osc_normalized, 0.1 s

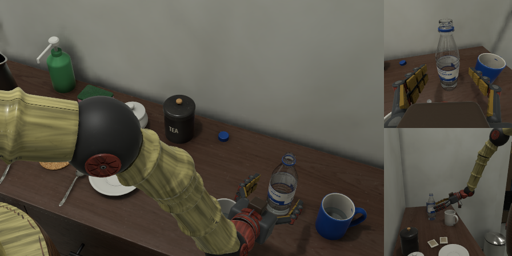R 707 27 109, 75 50 -43, 55 -83 0, 105. Camera 240 -531 1118, 27 61 -74, 92 -40 1

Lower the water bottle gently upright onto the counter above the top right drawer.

[-0.092, -0.061, 0.064, 0.000, 0.000, 0.000, -0.59]
